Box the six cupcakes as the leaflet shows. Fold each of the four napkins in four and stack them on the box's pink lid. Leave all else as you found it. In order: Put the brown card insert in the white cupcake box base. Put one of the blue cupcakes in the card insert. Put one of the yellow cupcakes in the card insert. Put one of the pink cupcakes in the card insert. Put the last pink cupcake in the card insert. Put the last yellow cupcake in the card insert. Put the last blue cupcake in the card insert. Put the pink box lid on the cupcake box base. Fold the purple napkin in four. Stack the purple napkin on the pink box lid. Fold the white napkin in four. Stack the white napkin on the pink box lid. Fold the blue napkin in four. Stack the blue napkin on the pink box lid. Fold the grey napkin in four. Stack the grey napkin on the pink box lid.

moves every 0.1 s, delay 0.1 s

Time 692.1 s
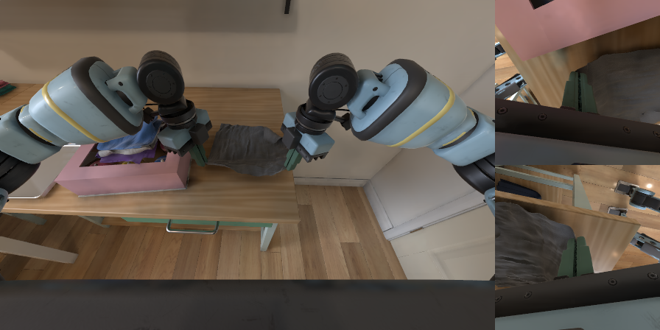C552 R527589315488599494538499408002e603551288 L469589318512599493546501589001e395551289 E500552

hold
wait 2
R500498500500501500500 L500498500500499499500
R500495500500502501500 L500495500500498499500
R501490500500503502500 L500491500499497499500
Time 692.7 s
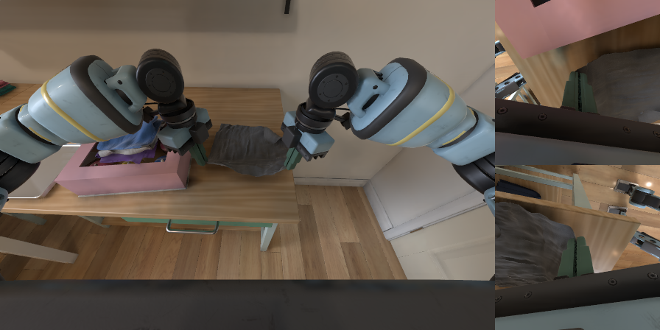C552 R527588315488599494537499407002e603551288 L469588318513599493545500589001e395550289 E500552

R501487501500503502500 L500486500499496498500
R500484502500504502500 L500483500499494497500
R500481502499505503500 L499481500499493497500
R501480502499505503500 L499480501499493497500
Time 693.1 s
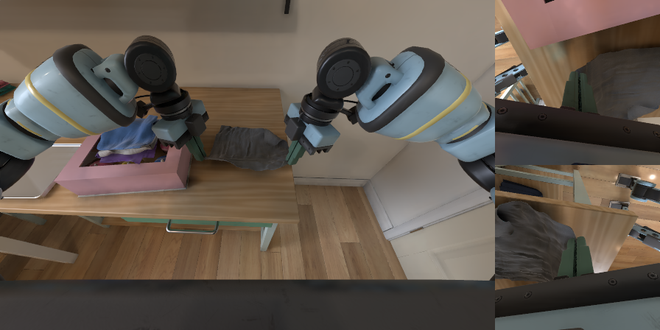C552 R527582315484599495532500405002e604548288 L469582318516598493539500592001e394548288 E500552

R501480502499505503500 L500480501499494497500e497489499
R501481502499505503500 L500481501499494497500
R500481501500505503500e503490499 L500480500499493497500
R500480501500505503500e502489499 L500480500499493497500
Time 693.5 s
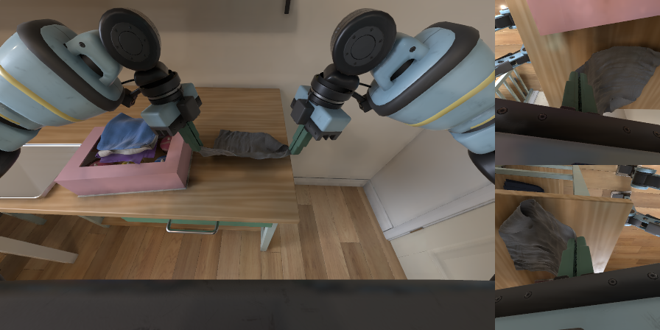C552 R527573316479598495525500403002e605545288 L469573319521598494529500596001e393544288 E500552

R500480501499505503500e502491499 L500480500499494497500
R501480502499505503500 L500480500499494497500
R501481501499505503500 L500481500499494497500
R500480500500504503500 L500480499499494498500
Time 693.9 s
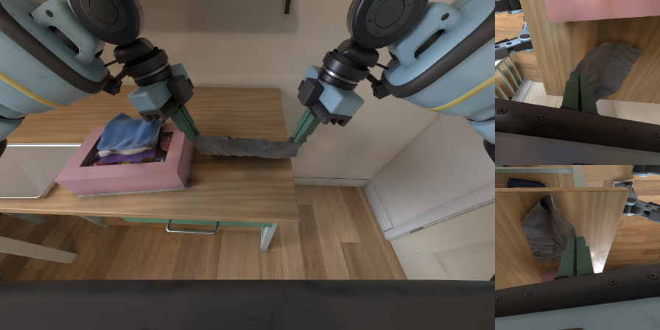C552 R528564317474597496517500401002e605541288 L469564319526596495520500598001e392540288 E500552

R500481499500503502500 L500480498500495498500
R500481499500503502500 L500481498500497498500
R500481499500503502500 L499481498500498498500
R500480499500502502500 L499481498500497498500
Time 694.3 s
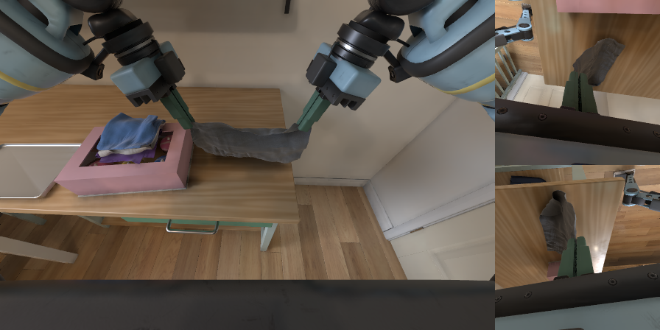C552 R528556317471596497512501401002e605537287 L469556318529595496514500599001e392537287 E500552

R500480498500502502500 L500481497500497498500
R500481498499502502500 L500480497500497499500
R501481498499503501500 L500480497499497499500e499488498
R501480498500503501500 L500481497499497498500
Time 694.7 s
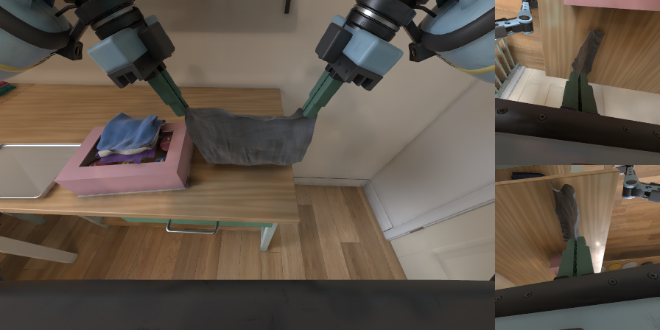C552 R528547316468595498509500400002e605534288 L469547317532595498509499600001e392532287 E500552

R500480497500502502500 L499481497500497498500
R500481498500502502500e501488498 L499481496500497498500
R500481498500502502500e502482495 L500481497500497498500e499494499
R500480498500502502500e503480494 L500480497500498498500e501492499
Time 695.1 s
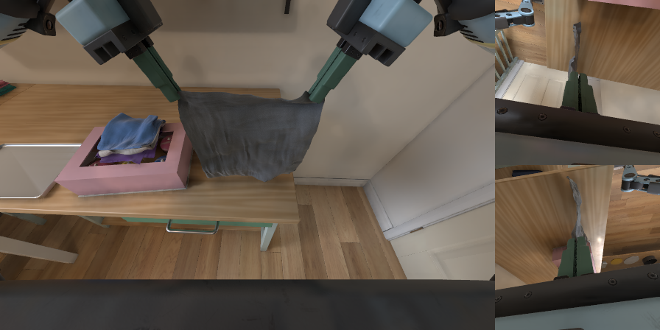C552 R528539315465594499505501400002e605528287 L469539315535594499504500600001e392529286 E500552

R500481498500503502500e501485496 L500481497499498499500e503488499
R500482498e499489498 L500482498500497499500e500484496
R500486498500502501500e498492499 L500486498500497499500e497484494
R500490499 L499489498e497489495
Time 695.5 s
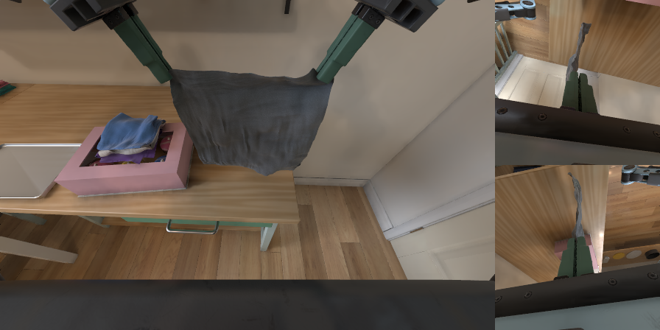C552 R528530314463593500502501400002e605522285 L469531314537593500500500600001e392522285 E500552

R500494500 L500494499500499499500e499496498
R500497500 L500498500e499499499
R500499500
R500500500500500501500 L500499500
